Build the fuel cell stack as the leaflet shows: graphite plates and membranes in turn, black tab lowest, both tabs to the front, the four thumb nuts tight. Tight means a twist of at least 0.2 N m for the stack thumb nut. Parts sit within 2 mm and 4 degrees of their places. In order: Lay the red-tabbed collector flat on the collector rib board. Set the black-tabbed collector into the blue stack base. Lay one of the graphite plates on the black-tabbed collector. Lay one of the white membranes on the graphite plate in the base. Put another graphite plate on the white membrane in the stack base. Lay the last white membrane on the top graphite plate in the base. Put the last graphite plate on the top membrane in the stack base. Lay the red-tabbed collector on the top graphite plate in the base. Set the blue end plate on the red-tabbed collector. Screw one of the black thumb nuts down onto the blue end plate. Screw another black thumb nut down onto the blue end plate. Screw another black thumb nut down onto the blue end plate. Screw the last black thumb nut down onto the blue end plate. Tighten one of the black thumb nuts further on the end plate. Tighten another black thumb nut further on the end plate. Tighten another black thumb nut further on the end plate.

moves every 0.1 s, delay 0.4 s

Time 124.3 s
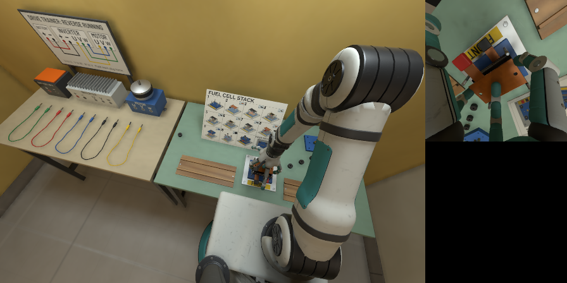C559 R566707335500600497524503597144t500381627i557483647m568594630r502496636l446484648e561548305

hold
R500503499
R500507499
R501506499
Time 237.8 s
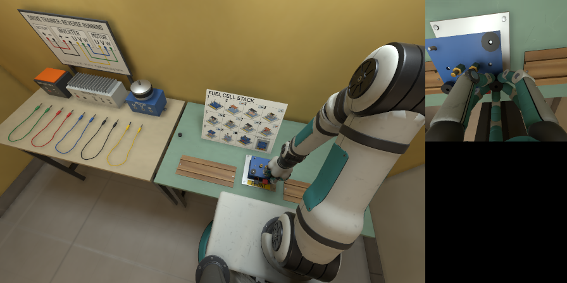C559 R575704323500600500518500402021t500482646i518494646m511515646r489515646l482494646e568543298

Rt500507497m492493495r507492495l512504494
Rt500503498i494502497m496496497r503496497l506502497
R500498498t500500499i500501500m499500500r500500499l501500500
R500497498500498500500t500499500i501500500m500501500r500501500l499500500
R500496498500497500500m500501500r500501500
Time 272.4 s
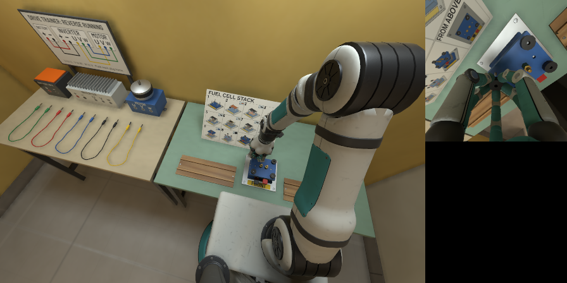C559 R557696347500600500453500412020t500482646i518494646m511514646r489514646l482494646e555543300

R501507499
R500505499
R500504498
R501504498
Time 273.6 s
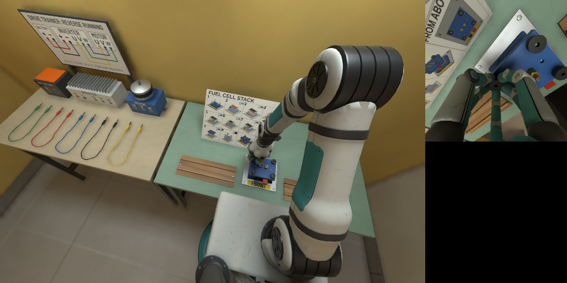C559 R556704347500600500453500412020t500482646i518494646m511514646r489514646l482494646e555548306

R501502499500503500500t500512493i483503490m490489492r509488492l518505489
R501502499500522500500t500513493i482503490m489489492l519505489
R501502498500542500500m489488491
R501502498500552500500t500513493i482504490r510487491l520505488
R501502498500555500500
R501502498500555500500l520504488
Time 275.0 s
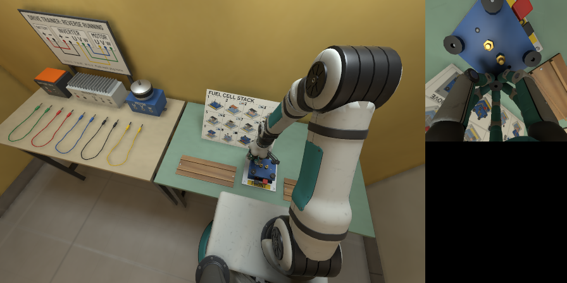C559 R556704348500600500409500542020t500482645i517494646m511514645r489514645l482494646e555548307

R501502498500555501500
R501502498500555501500
R501502498499555500500
R501502498499555500500i481503489
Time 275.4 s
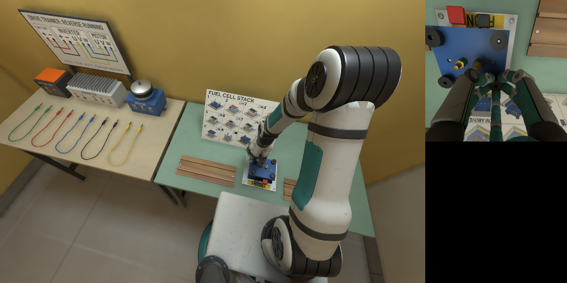C559 R556704348500600500467500594020t500482645i517494646m511514645r490514645l482494646e555548307

R501501498500555500500
R501501498500555500500
R501502498500554501500
R501502498500555501500
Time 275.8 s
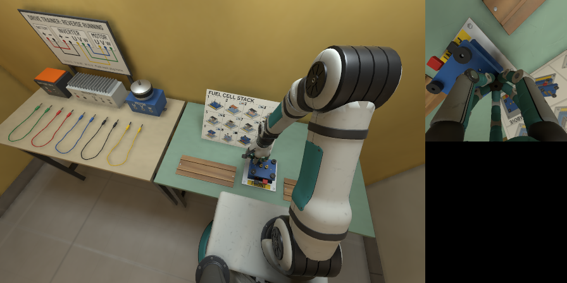C559 R556704348500600500546500589020t500482645i518494646m511514645r490514645l482494646e555548307

R500501498500555500500
R500501498500555500500
R501501498500555500500
R501501498500555500500
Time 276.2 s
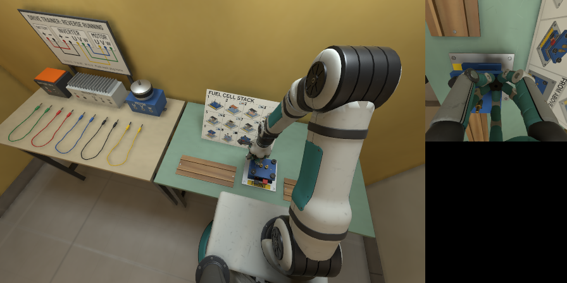C559 R557704348500600500596500529020t500482645i517494646m511514645r490514645l482494646e555548307

R500501498500554500500
R501501498500554501500
R501501498500551501500
R501501498500533500500r509488492
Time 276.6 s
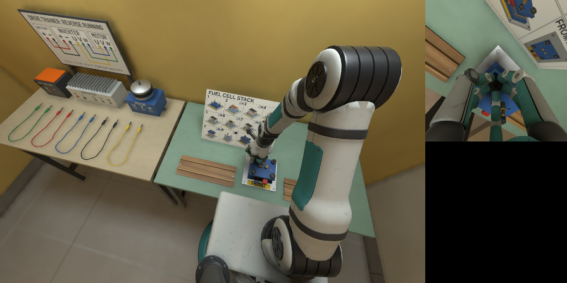C559 R556704348500600500587500451020t500482645i517494646m511514645r490514645l482494646e555548307

hold
R501501499500503500500
hold
R501501498500500500500
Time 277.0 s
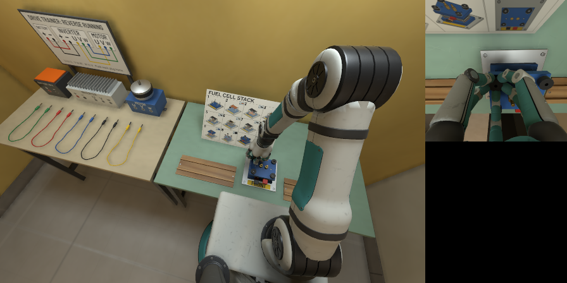C559 R556704348499600500527500404020t500482645i517494646m511514645r489514645l482494646e555548307

Rt500510495i486502492m491491494r507491494l515504491
R501500499t500503498i495501497m497497498r502497498l505501497
R501498499500499500500t500499500i501500500m500501500r500501500l500500501
R501497498500498500500l499500500
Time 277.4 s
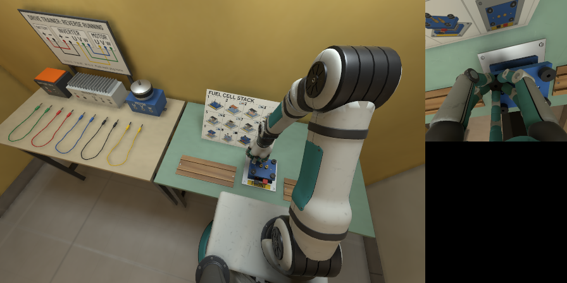C559 R557704348500600500516500401020t500482645i517494646m511514645r489514645l482494646e555548307

R500497498500494500500m500501500r500501500
R500496499500476500500t500500499i500499500m500501500l500500499
R501494499501457500500t500498499i502499499m502502499r499502499l498499499
R501495499501448500500t500494500i505497500m504505500r497505500l495498500
R501498499500447500500t500493500i506498500r496506500
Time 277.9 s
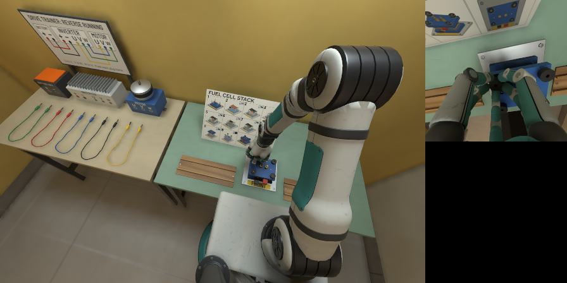C559 R557704347500600500519500402023t500480646i519494646m511515646r488515646l480493647e555548306

R500500499500446500500t500496501m503504501r497505501l496499501
R500500499500446500500i502500501
R501499498500446500500m501502501
R501499499500446500500r499501501l499500500
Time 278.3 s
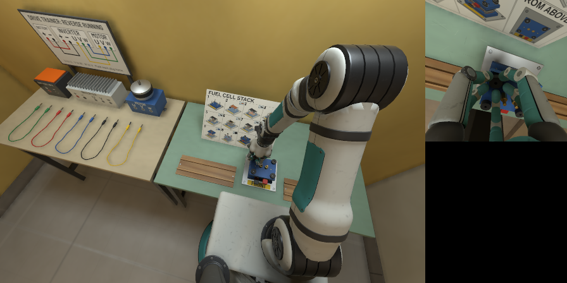C559 R556702347500600500573500431031t500476646i522492646m514518645r486518645l478492646e555547305

R501499499500446500500
R501499499500447500500
R501499499500447501500
R501499499500446501500
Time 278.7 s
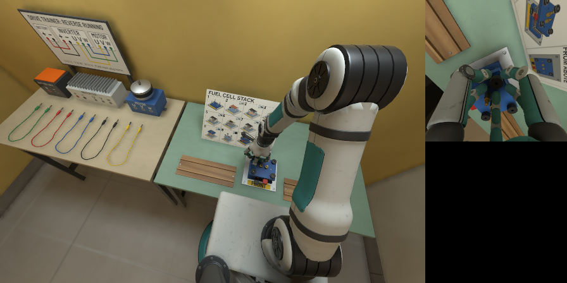C559 R556702347500600500600500505038t500473646i526492647m516521646r484522646l475492646e555547305

R501500499500446500500
R501500499500446500500
R500499499501446500500
R501499499501446500500
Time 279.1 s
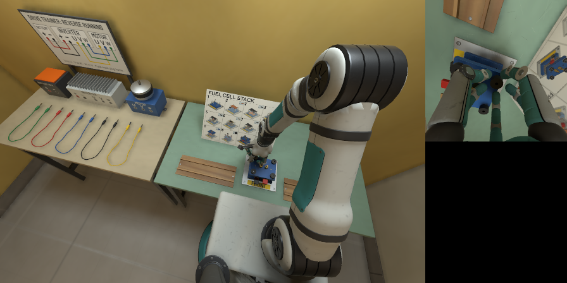C559 R556702347500600500567500575039t500473646i525492647m516522647r484522647l476491646e555547305

R501499498500446500500
R501499499500446500500
R500499499500446500500
R500500499500446500500
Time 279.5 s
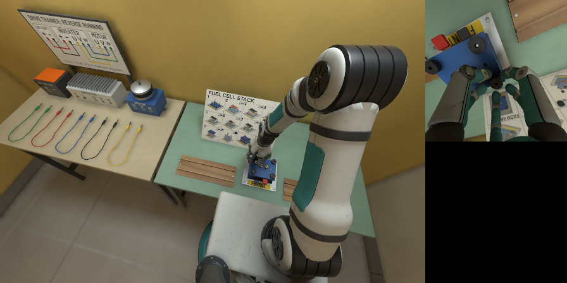C559 R556702347500600500492500600039t500473646i525492647m516522647r484522647l475492646e555547305

R501500499500446500500
R501499499501446500500
R501499499501446500500
R501499498500447500500
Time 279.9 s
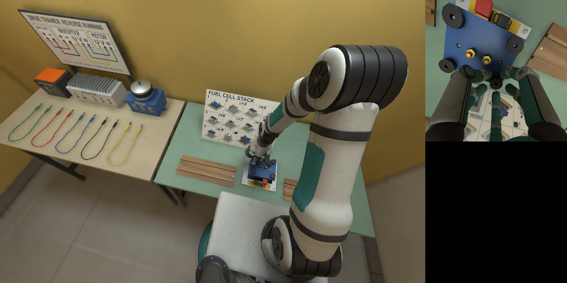C559 R556702347500600500423500564039t500473646i525492647m516522647r484522647l475492646e555547305

R501499499500447500500
R501500499500446500500i502498500
R501502499501446500500
R500503498501450500500
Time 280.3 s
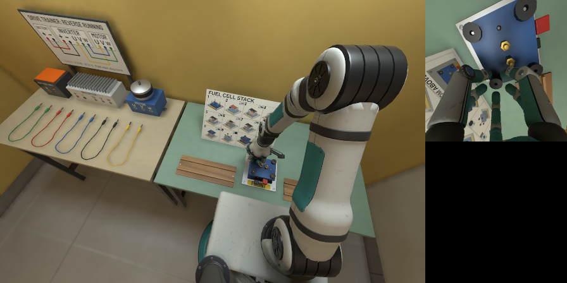C559 R556702347500600500400500499039t500473646i525492647m516522647r484522647l475492646e555547305

R500502498500468500500
R501501499500488500500
R501500499
hold
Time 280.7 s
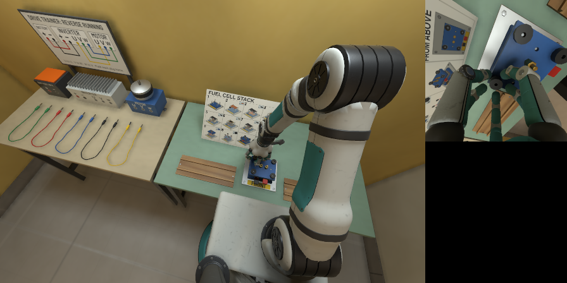C559 R556703348500600500438500421039t500473646i526492646m516522647r484522647l475492646e555547305

Rt500501500i499500500m499498500r501499500l501500500
R501500499500501500500t500505500i496501500m497496500r503496500l504501500
R501501499m497496500
R501500499500501500500t500505500i496501500m497496500r503496500l504502500
R500499499500502500500t500505500i496502500m497496500r503496500l504502500
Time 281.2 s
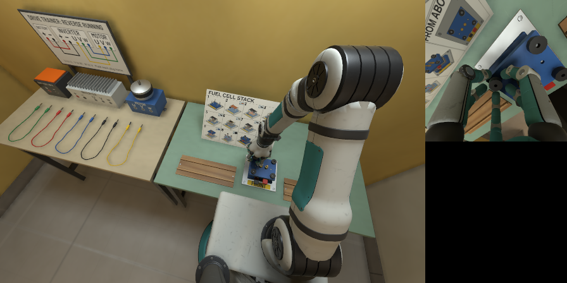C559 R556704347500600500454500411039t500473646i526492646m516522647r484522647l475492646e555548306

R500499498500503500500i496502500r503496500l504502500
R501500498500507500500t500501500i499500500m499498499r501499499l501500500
R501501498500525500500t500504497i494502497m496494496r504494496l506502497
R501501499500543500500t500509495i489503493m492489493r508490493l512503493
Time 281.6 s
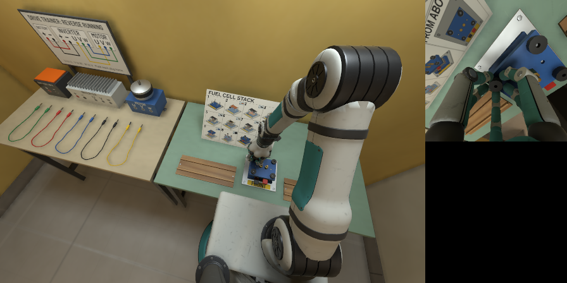C559 R557704347500600500453500412028t500479646i522493646m513518647r487518647l479493646e555548306

R501500499500551500500t500510495i488504493m492490493r508489493l513503493
R501499499500553500500t500513493i484505491m489486490r510485490l518504490
R501499499500554500500t500515492i482505489m487484487r512483488l521504488
R501499499500554500500
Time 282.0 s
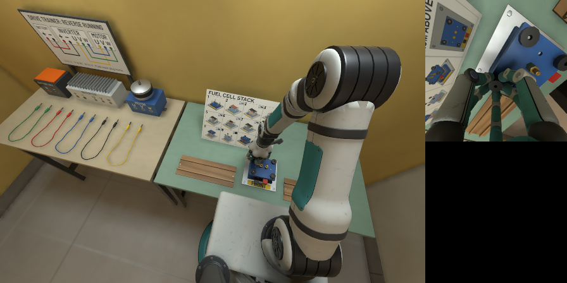C559 R556704347500600500432500427022t500481646i518494646m511514646r489515646l481495646e555548307

R501499498500554500500
R501499498500554500500t500514492m487485488r511484488
R501499498500553500500i483504490r511484489l520503489
R501499498500553500500
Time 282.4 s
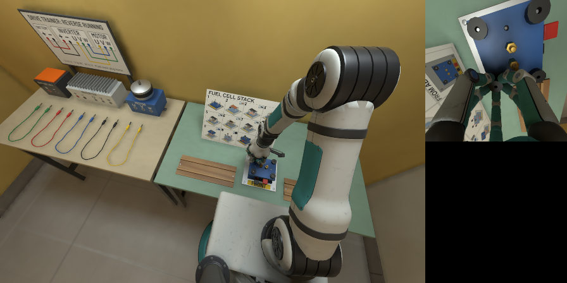C559 R556705347500600500400500497020t500482646i517495645m511513645r490515645l482495645e555548307

R501499498500554500500
R501499498500554500500
R501499498500553501500t500513492m487486489r510485489l519502489
R501499498500553501500
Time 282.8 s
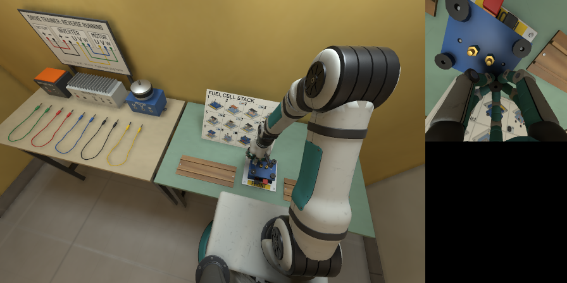C559 R556705347500600500428500569019t500482645i517495645m511513645r490514645l482495645e555548307

R501499498500554500500
R501499498500554500500t500514492i482504489m486485488r511484489l520502488
R501499497500554500500t500515491i481504488m485484487r511483488l522502487
R501499497500554501500i480504488r512483488
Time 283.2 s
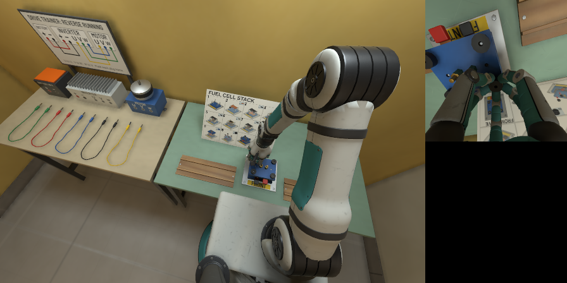C559 R556705348500600500499500600020t500482645i517495645m511513645r490514645l482495645e555548307

R501499497500553501500
R501499498500553500500
R500499498499554500500t500516491
R500499498500554500500
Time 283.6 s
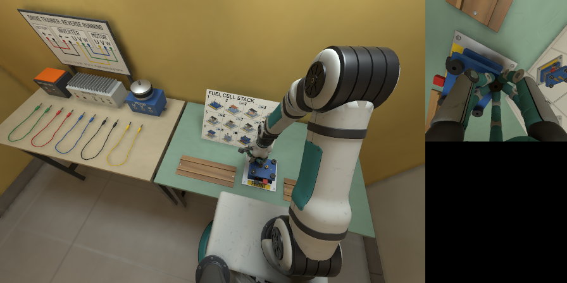C559 R556705348500600500572500570019t500482645i517495645m511513645r490514645l482495645e555548307

R500499498500553500500
R500499498500553500500
R500499498500554500500
R500499498500554500500
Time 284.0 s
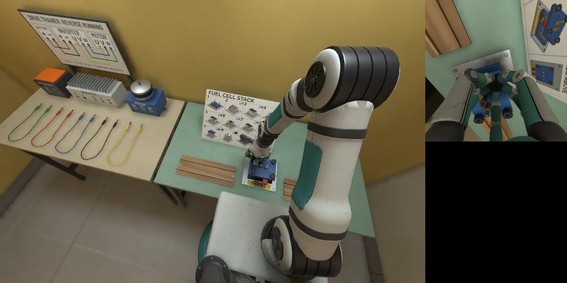C559 R556705348500600500600500497019t500482645i517495645m511513645r490514645l482495645e555549307

R500499498500554500500
R500499498500550500500i480503488m485485487r511484489l522502487
R500499499500531500500
R501499499500511500500
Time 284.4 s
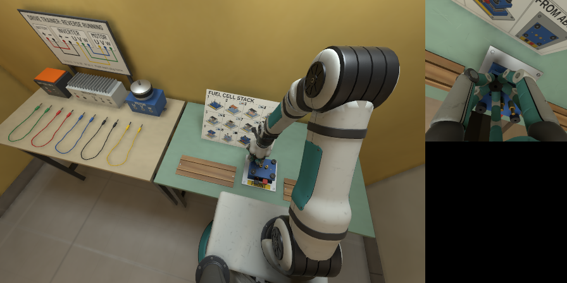C559 R556705347500600500568500427019t500482645i517495645m511513645r490514645l482495645e555549307

hold
Rt500513493i484502491m487488490r509487491l519501489
Rt500508496i490501495m492493495r505493495l512500494
R500498499t500503499i497500499m497498499r502497499l504500499
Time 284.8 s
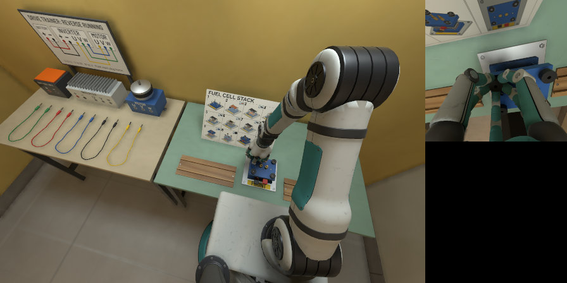C559 R556705347500600500517500402019t500482645i517495645m510513645r489514645l482494645e555549307

R500497499t500500499i501500500m501500500r501500500l500501500
R500496499500499500500t500500499r500500499l500500499
R500495499500494500500t500500499m500500499r500500499l500500499
R501494499501476500500t500499500i500500499m500501499r499500499l500499499
R501495499501457500500t500497500i502499499m501502499r498502500l497499500
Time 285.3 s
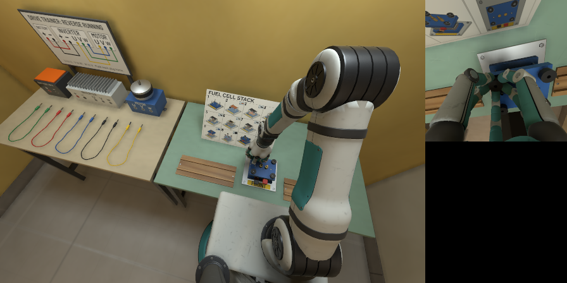C559 R556705347500600500517500402021t500481646i518494645m511514646r489515646l481494646e555548307

R501497499500448500500t500494500i505497500m504506500r496506500l495498501
R501498499500446500500t500494500i506497501m504506501r497507501l495498501
R501499499500446500500t500496501r498505501l496499501
R501499498500446500500i502499501
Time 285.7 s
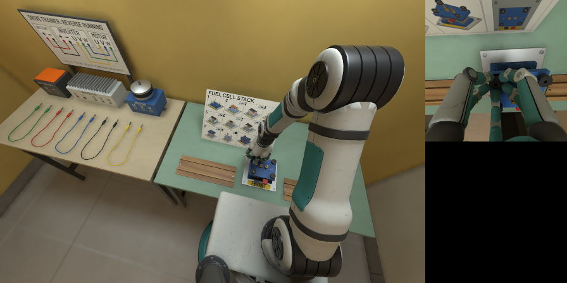C559 R556703347500600500541500409025t500479646i520494645m512515645r487516645l480494645e555547306

R501500498500446500500m501502501
R501499499500447501500r499502501l499499500
R500499499500447500500
R501499499500446500500
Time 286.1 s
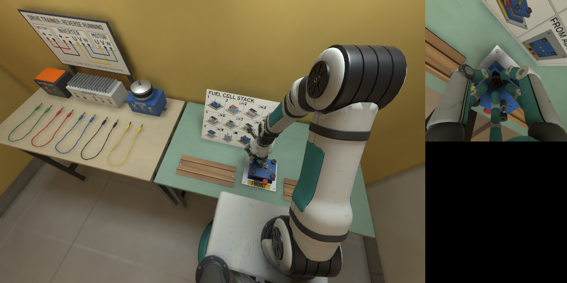C559 R556702347500600500594500466037t500473646i525492646m516521646r485520646l475492646e555547305

R501499499500446500500
R501499499500446500500
R501500499500446500500l497503501
R501500499500446501500
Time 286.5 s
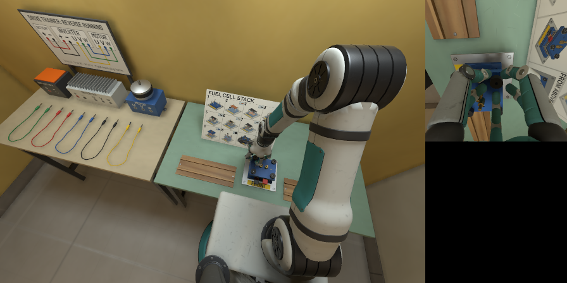C559 R556703347500600500590500543039t500472647i526491646m516522647r484522647l474491646e555547305

R500499499500446501500
R500499498501446500500
R501499498501446500500l500499500
R501499499500446500500
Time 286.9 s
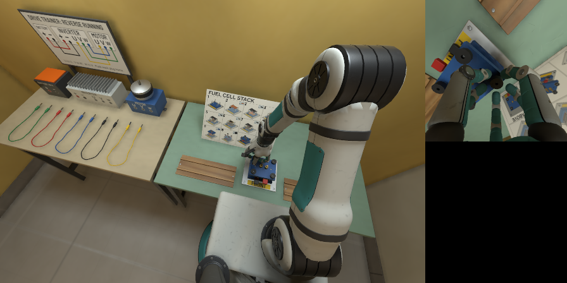C559 R557703347500600500532500595040t500472647i526491646m516522647r484523647l474492646e555547305

R501499500500446500500
R501499499500446500500
R501499498500446500500
R500499499501446500500
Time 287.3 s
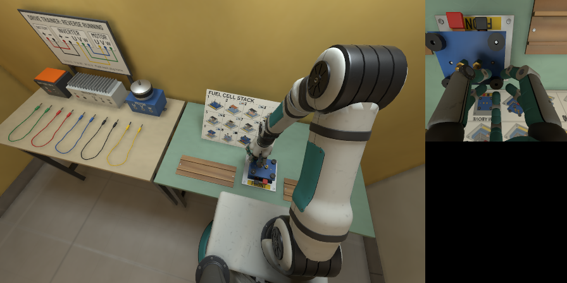C559 R556703347500600500454500589040t500472647i526491646m516522647r484523647l474492647e555547305

R500500499501447500500
R501500499500447500500
R501499499500446500500
R502500498501446500500i502497501
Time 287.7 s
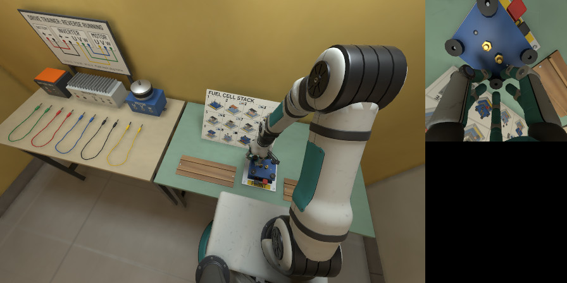C559 R556702347500600500407500538040t500472647i526491646m516522647r484523647l474491647e555547305

R501502498501446500500
R500503499500450500500
R500502499500468500500
hold
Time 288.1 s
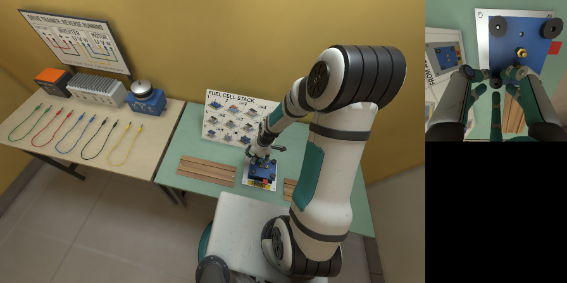C559 R556703347500600500413500451040t500472647i525492646m516522647r484523647l474491647e555547305

hold
hold
R501500499t500504500i497501500m498497500r502497500l503501500
R501501499500501500500t500505500i496501500m497496500r503496500l505502500
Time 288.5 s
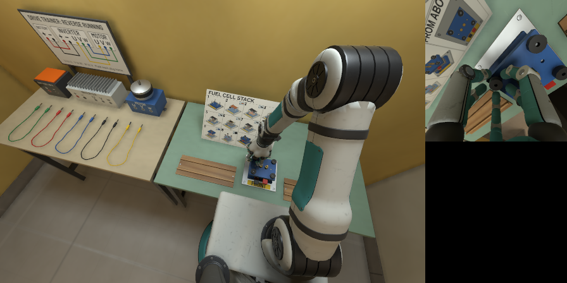C559 R556704347500600500454500411040t500472647i526491646m516522647r484523647l474491647e555548306

R501501499t500505500i496502500m497496500r503495500
R501500499500501500500t500505500i496502500m497496500r503495500l505502500
R500499499500503500500t500505500i496502500m497496500r503496500l505502500
R500500499500508500500i496501500
R501500499500525500500t500505497i494502497m496494496r505494496l507502496
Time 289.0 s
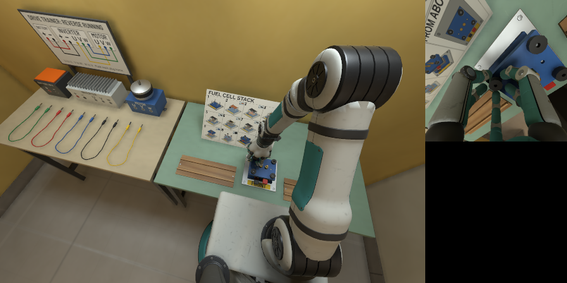C559 R556704347500600500454500411035t500475647i524492646m515520647r485521647l476492647e555548306

R501500498500543500500t500507496i491503495m494492494r506491494l510503494
R501500498500551500500i493503496m495493495r505492495l509501495
R501499498500553500500i492503496m494493496r505492495l509501495
R501499498500554500500t500509495i489504494m492491494r507489493l513502493
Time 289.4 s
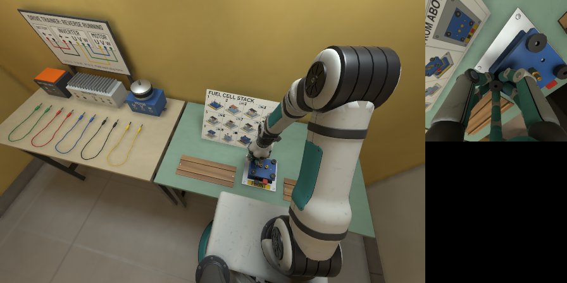C559 R556704348500600500449500414024t500480647i520494647m512516647r488516647l481494647e555548307

R501499498500554500500t500510495i487504493m491489493r509488492l515503492
R501499498500554500500t500511494i486504492m491488492r509487491l516503491
R501499498500554500500i486504492r510487491
R501499498500553500500
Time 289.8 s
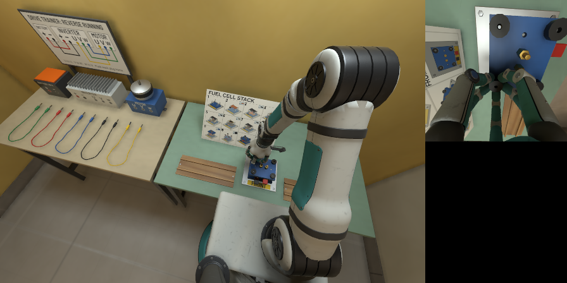C559 R556705347500600500405500467021t500482646i518494646m511514645r489515646l482495646e555548307

R501499498500553500500l516502491
R501499498500554500500
R501499498500554500500m490488491r509486491
R501499498500554501500
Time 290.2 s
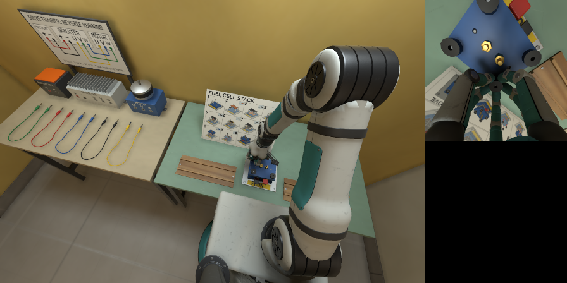C559 R556705347500600500411500546020t500482646i518495645m511514645r489515646l482495645e555548307

R501499498500553501500
R501499498500553500500
R501499498500554500500
R501499498500554500500
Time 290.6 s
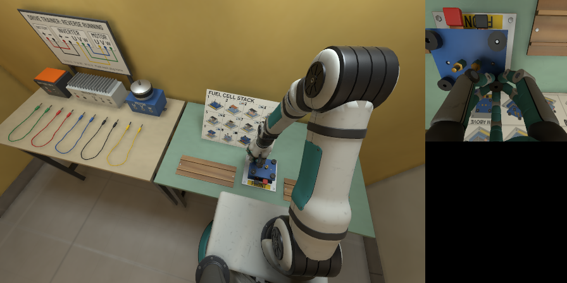C559 R556705347500600500470500595020t500482646i518495645m511514645r489515646l482495645e555549307

R501499498500554500500t500511494i485504491m489488491l517501491
R501499498500553500500
R501499498500553500500
R501499498500554501500
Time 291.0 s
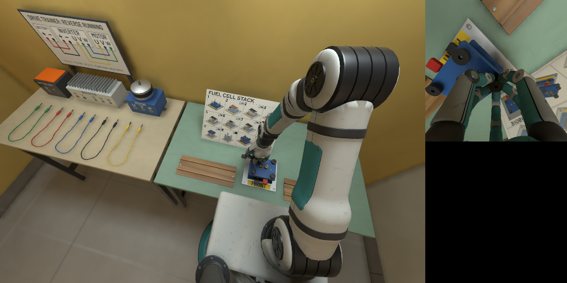C559 R556705347500600500547500588020t500482646i518495645m511514645r489515646l482495645e555549307

R501499498500554501500
R501499498500554500500r510487490
R500499498500553500500
R500499498500553500500t500512493i484504491r510487491
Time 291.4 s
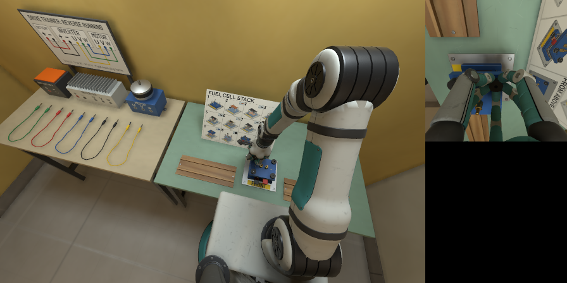C559 R556705347500600500596500528020t500482646i518495645m511514645r489514646l482494645e555549307

R501498498500554500500
R501498499500554500500
R501499499500550500500t500513493i483505490m489488491r510486490l518502490
R501499499500531500500t500514493r511486490l519503490
